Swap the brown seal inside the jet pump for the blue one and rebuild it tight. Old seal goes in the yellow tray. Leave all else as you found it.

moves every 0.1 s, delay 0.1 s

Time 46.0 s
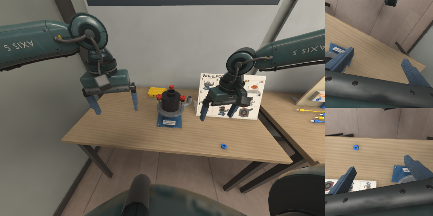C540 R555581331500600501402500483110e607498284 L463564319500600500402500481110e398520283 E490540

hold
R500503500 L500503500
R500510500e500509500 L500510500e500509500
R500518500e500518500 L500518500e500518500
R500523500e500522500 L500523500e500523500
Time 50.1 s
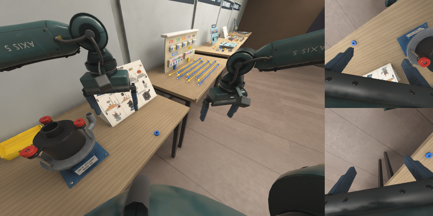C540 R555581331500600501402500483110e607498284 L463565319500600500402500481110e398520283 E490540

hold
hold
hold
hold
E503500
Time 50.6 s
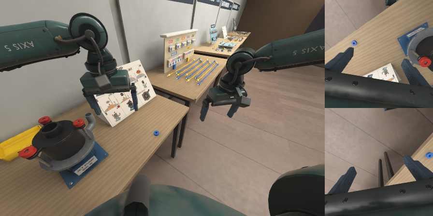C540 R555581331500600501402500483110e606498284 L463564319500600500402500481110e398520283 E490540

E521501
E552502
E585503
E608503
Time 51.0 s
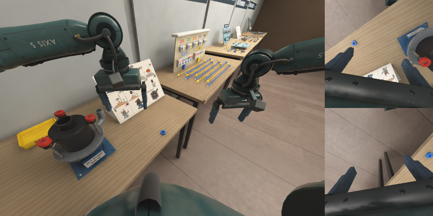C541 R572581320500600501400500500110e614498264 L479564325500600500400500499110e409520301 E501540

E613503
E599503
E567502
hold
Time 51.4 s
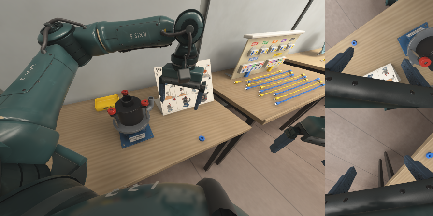C541 R603581282500600501410500543110e618498213 L521564325500600500409500542110e448520333 E526541

hold
hold
hold
hold
hold
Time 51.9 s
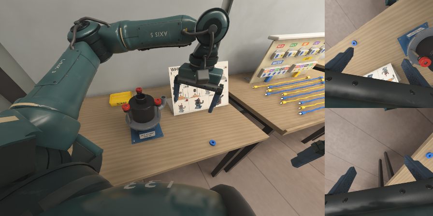C541 R605581277500600500412500547110e617498208 L526564324500600500411500546110e453520336 E529541

L489498506500502500460
L477496513500504500460
L464495520500504500460
L455496525500504501460
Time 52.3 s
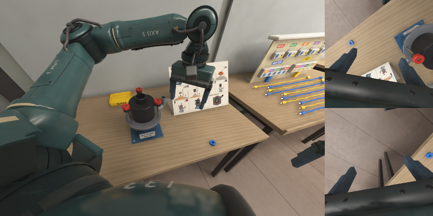C541 R605581277500600501412500547110e617498208 L517563329501600500413501550087e443521335 E529541

L451498527500504501460
L453501526500504500468e455509490
L463508520500504500500
L476512512500504501500
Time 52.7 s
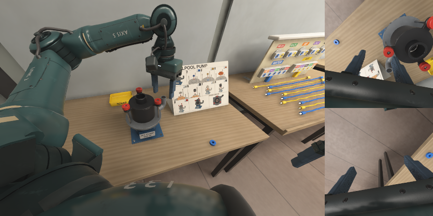C541 R605581277500600501412500547110e617498208 L497563339501600500417501555051e425526332 E529541

L489509506
hold
L500500500501500500500
hold
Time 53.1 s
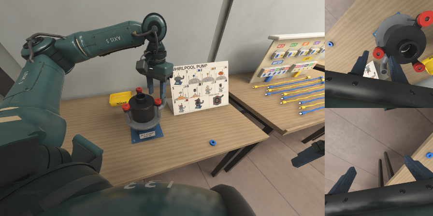C541 R605581277500600501412500547110e617498208 L494566341500600500418500557046e422527331 E529541

hold
L502510503
L504519505
L503522504
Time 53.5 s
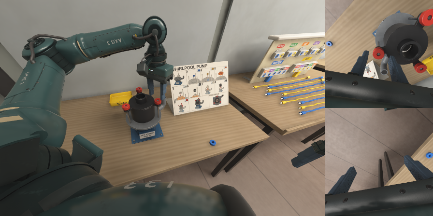C541 R605581277500600501412500547110e617498208 L495569342500600500418500557046e422528331 E529541

L501519501500500500470
L499512500
hold
hold
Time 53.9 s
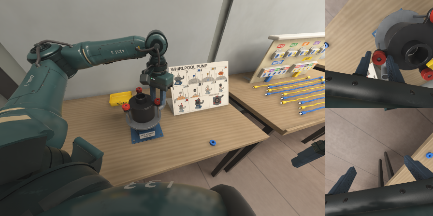C541 R605581277500600500412500547110e617498208 L495575342500600500418500557029e422531332 E529541

hold
hold
L500499500500496500500
L500499500500475500500
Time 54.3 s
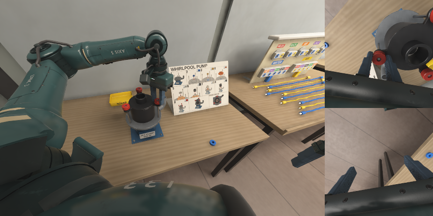C541 R605581277500600500412500547110e617498208 L495575342500600500417500555028e422531332 E529541

L500499500500453500500e500495499
L500499500500443500500
L501499500501440500500
L501499500501440500500e500494499
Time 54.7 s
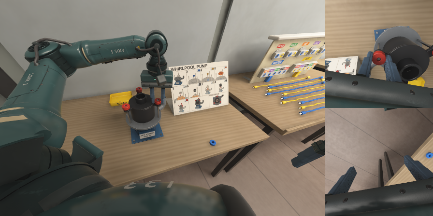C541 R605581277500600500412500547110e617498208 L495575342500600500402500479028e422530331 E529541

L501499500501441500500
L501499500501441500500
L501499500501440500500
L501499501501441499500e499494498
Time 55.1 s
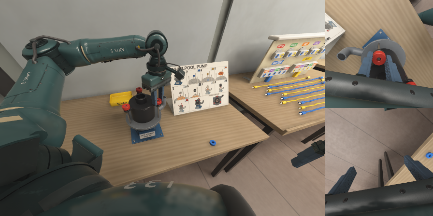C541 R605581277500600500412500547110e617498208 L495575342500600500455499411028e422528331 E529541

L501499501501441499500
L501499501501441500500
L501499501501441500500e500494499
L501499501501440500500
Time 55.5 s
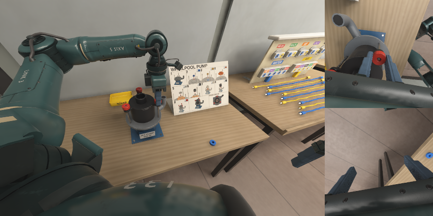C541 R605581277500600501412500547110e617498208 L495575342500600499542499409028e422526330 E529541

L501499501501442500500
L501499501501441500500e500494498
L501499501502441500500
L501499502502441500500
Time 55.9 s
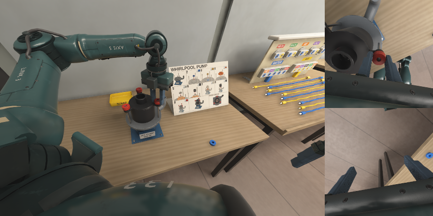C541 R605581277500600500412500547110e617498208 L495575342500600499597499475028e421524330 E529541

L501499502501441500500
L500499502501441500500e501492498
L500499502501440500500
L500499502501441501500
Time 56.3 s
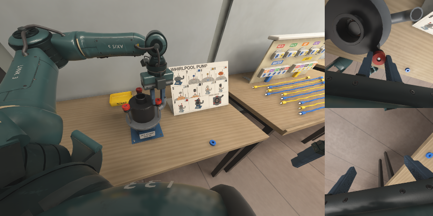C541 R605581277500600501412500547110e617498208 L495575342501600500580500560028e421522329 E529541

L500499502501445501500
L500499502501466500500
L500499501500487500500
hold
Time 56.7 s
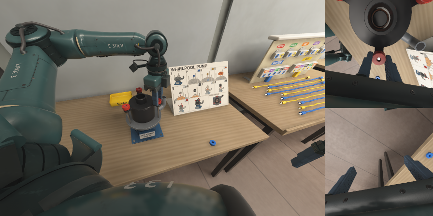C541 R605581277500600500412500547110e617498208 L495575342500600500539500592028e422521329 E529541

hold
L500499501500501500511
hold
hold
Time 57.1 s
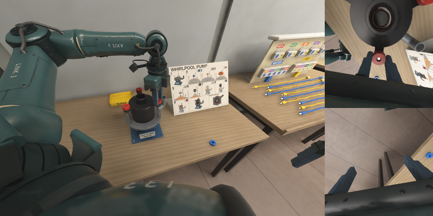C541 R605581277500600500412500547110e617498208 L495575342500600500539500592038e422521329 E529541

hold
L500501500500504500500e501497499
L500501500500525500500e500500500
L500500500500547500500
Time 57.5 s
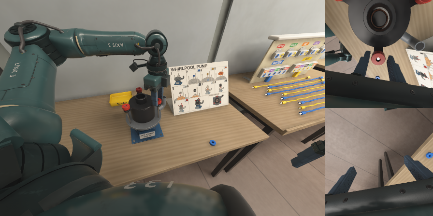C541 R605581277500600500412500547110e617498208 L495575342500600500553500585039e422520329 E529541

L500500500500557501500
L500500500500559501500e499503501
L500500500500559500500
L500500500500559500500
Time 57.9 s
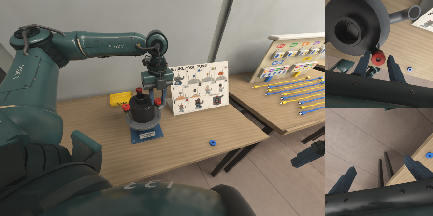C541 R605581277500600500412500547110e617498208 L495575342500600500597500525039e422522329 E529541

L500500500500559500500
L500500500499559500500e500504501
L500500500500559500500
L500500500500559500500
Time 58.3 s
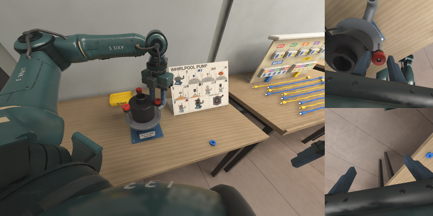C541 R605581277500600500412500547110e617498208 L495575343500600500580500440039e422525330 E529541

L500500500500560501500
L500500500500559501500e501502501
L500500500499559500500
L500500500499560500500
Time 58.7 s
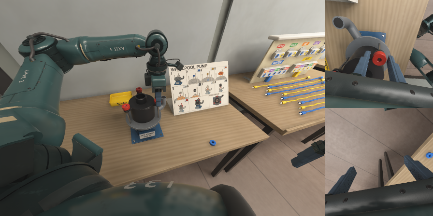C541 R605581277500600501412500547110e617498208 L495575343500600500492500400039e422527331 E529541

L500500500500559500500e500504501
L500500500500559500500
L500500500500560500500
L500501500500559500500e500501500
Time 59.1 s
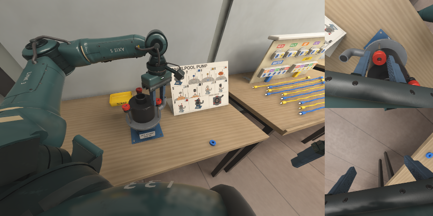C541 R605581277500600501412500547110e617498208 L495575343500600500417500444039e422529331 E529541

L500500500500559500500
L500499500500559501500
L500500500499559501500
L500500500499555500477
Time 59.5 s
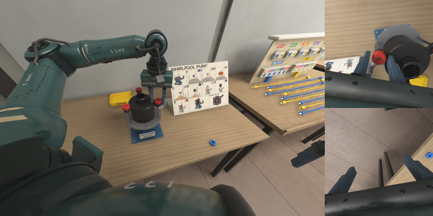C541 R605581277500600500412500547110e617498208 L495575343500600500404500530039e422531332 E529541

L500500500500534500500
L500500500500512500500
hold
hold
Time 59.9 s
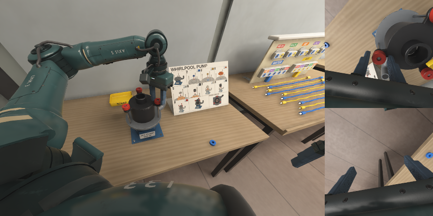C541 R605581277500600501412500547110e617498208 L495575343500600500418500557036e422532332 E529541

hold
hold
hold
L500500500500496500500
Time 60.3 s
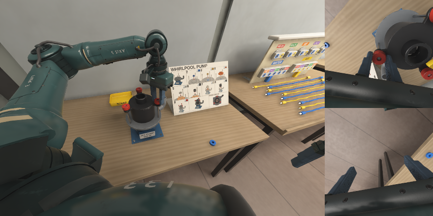C541 R605581277500600501412500547110e617498208 L495575343500600500418500557029e422532332 E529541

L500500500500475500500e500495499
L500500500501453500500
L500500500501442500500
L500500500500441500500
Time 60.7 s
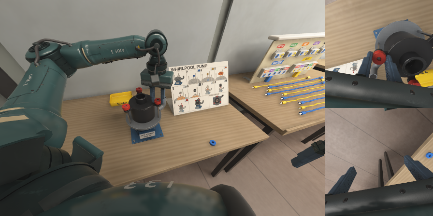C541 R605581277500600501412500547110e617498208 L495575343500600500401500513029e422530332 E529541

L500500500500441500500e500495499
L501500500501441500500
L501500500501441500500
L501500500500441500500e500495499
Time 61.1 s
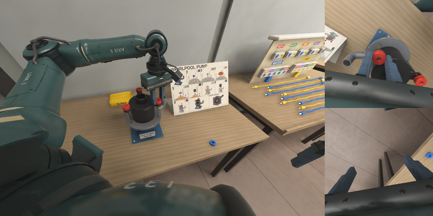C541 R605581277500600500412500547110e617498208 L495575342500600500436500423029e422529331 E529541

L501500500501441500500
L502500500501441500500
L502500501501442499500e500493498
L502500501501441499500
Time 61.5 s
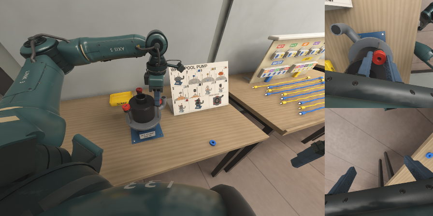C541 R605581277500600500412500547110e617498208 L495575342499600499509499400029e422527331 E529541

L502500501501441499500
L502500501501440500500
L501500502501441500500e501495499
L501500502502441500500
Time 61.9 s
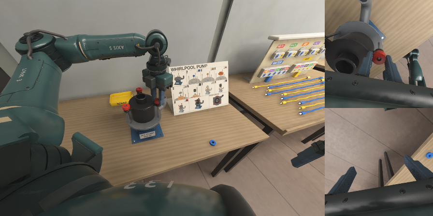C541 R605581277500600501412500547110e617498208 L495575342500600499589499454029e422525330 E529541

L501500502502441500500
L501500502501441500500e501493498
L501500502501441500500
L500500502501441500500
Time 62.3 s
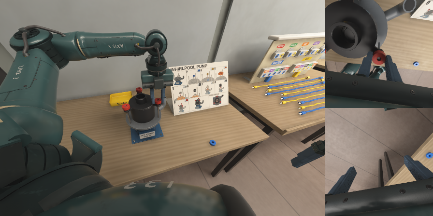C541 R605581277500600501412500547110e617498208 L495575342501600499595500530029e421523330 E529541

L500500502501440501500
L500500502501445501500e502491498
L500500502501466500500
L499500502501488500500
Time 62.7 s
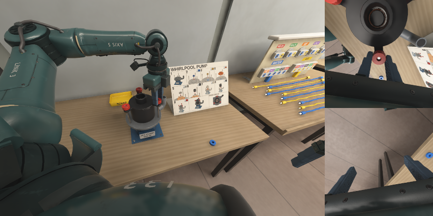C541 R605581277500600501412500547110e617498208 L495575342500600500541500591029e422520329 E529541

hold
hold
L499500502501500501510
hold
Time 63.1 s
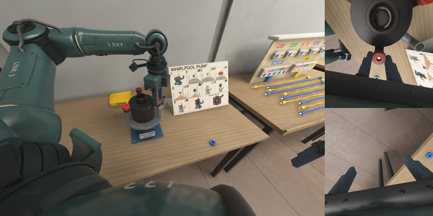C541 R605581277500600501412500547110e617498208 L495575342500600500538500592031e422520329 E529541

L500500501500501500500
hold
L500500500500504500500
L500500500500525500500
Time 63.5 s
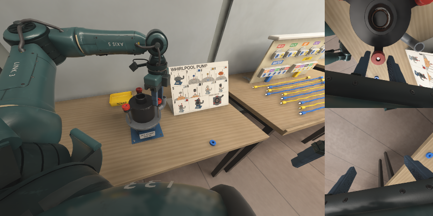C541 R605581277500600500412500547110e617498208 L495575343500600500539500592039e422520329 E529541

L500500500500547500500
L500500500500557500500
L500500500500559500500e500504501
L500500500500559500500
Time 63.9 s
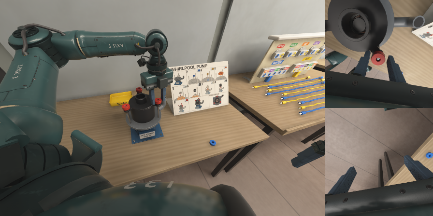C541 R605581277500600500412500547110e617498208 L495575343500600500589500546039e422522329 E529541

L500500500500559501500
L500501500500559501500
L500500500499559500500e500503501
L500500500499560500500
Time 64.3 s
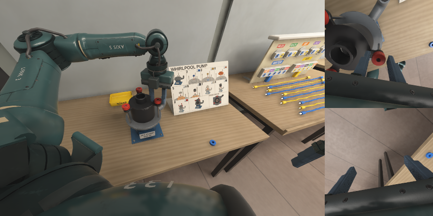C541 R605581277500600500412500547110e617498208 L495575342500600500591500459039e422524330 E529541

L500500500500559500500
L500500500500559500500
L500500500500559500500e500503501
L500500500500559500500
